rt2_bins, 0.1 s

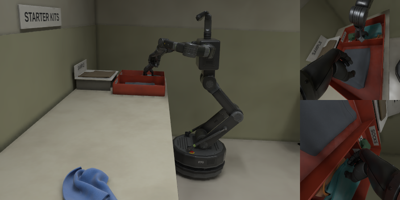R 500 -101 60, -22 -43 -88, 96 7 -28, 25, tips 15 26 124, 21 66 125, 4 67 125, -13 68 122, -28 69 109. L 437 183 222, 0 0 -100, -67 74 0, 22, tips 15 -28 124, 21 -66 125, 4 -65 125, -12 -66 122, -27 -68 109. Base. Camera 353 2419 602, 5 -96 -29, -100 -6 4

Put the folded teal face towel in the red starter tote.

0 126 128 128 128 128 128 187 128 128 128 128 128 128 128 128 128 128 128 128 128 128 128 128 128 128 128 128 128 196 128 128 128 128 128 128 128 128 128 128 128 128 128 128 128 128 128 128
